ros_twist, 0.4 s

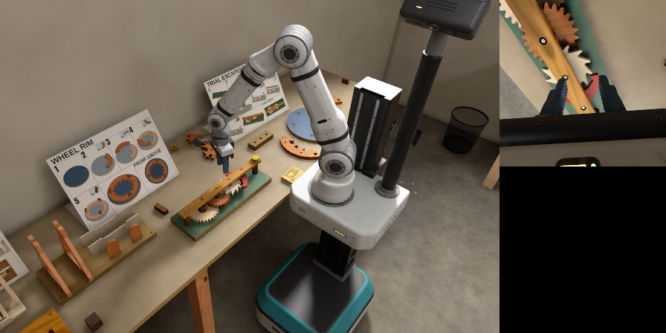R 232 -373 118, -1 1 -100, -36 -93 -1, 43. Base. Camera 989 429 1113, -56 -49 -67, -66 75 0

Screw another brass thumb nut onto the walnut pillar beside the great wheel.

twist: {linear: {x: -0.047, y: -0.142, z: -0.017}, angular: {x: -0.01, y: 0.03, z: 0.70}}
gripper: {position: 0.046}
cmd_vel: {linear: {x: -0.001, y: 0.000}, angular: {z: 0.000}}
